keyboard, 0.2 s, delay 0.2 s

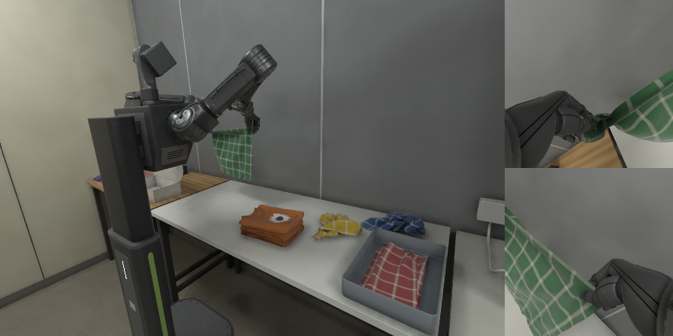R -20 135 1253, -8 99 14, 50 -9 86, 0, tips 14 38 104, 18 45 106, 4 39 106, -11 39 102, -23 40 92. L -277 135 1495, 5 100 7, -57 9 -82, 0, tips 14 -41 104, 18 -48 107, 2 -39 106, -11 -38 102, -23 -40 91. Base. Camera 547, -2 25 97, 100 6 0

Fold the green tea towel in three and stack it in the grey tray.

R> a1 L> a1
